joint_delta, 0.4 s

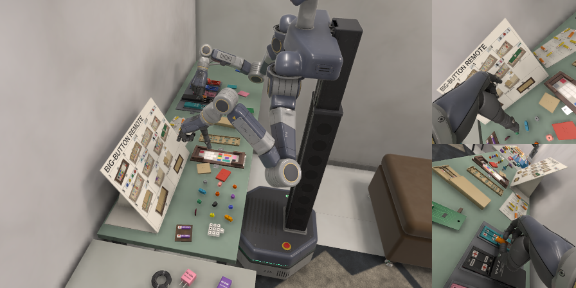R joints 49 43 -52 81 72 -98 -74, 485 -225 59, 1 3 -100, 4 100 3, 2, tips 17 34 106, 19 58 108, 6 45 64, -10 42 57, -21 41 52. L joints 94 51 -61 126 63 -94 5, 389 328 204, 1 0 -100, -99 11 -1, 72, tips 15 12 123, 15 -106 124, 6 -44 74, -10 -40 66, -22 -39 60. Torso joints 577. Base. Camera 164 1177 915, 13 -76 -63, -98 -19 3

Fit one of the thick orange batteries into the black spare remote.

R566486493475479465408498t500504498i501496498m500500500r500500500l500500500 L500499500497500501498500t500500500i500499500m500500500r500500500l500500500 B500500500
